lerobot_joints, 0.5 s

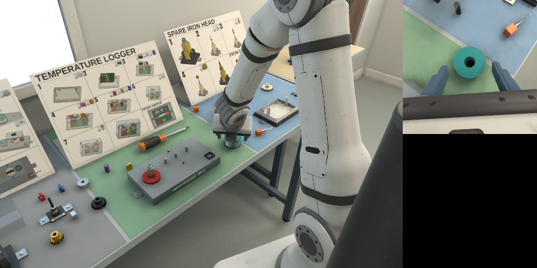R joints -4 19 134 -96 18 -53, 533 -34 47, 48 -28 -83, -50 -86 0, 74. Torso joints 412. Camera -158 328 644, 75 -28 -60, -36 -93 -1
{"j1.pos": -4.2, "j2.pos": 19.3, "j3.pos": 134.1, "j4.pos": -96.3, "j5.pos": 18.2, "j6.pos": -53.5, "grip.pos": 67, "t1.pos": 412.2}

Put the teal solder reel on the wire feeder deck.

{"j1.pos": -2.5, "j2.pos": 25.2, "j3.pos": 131.8, "j4.pos": -109.0, "j5.pos": 18.3, "j6.pos": -41.8, "grip.pos": 67, "t1.pos": 412.3}
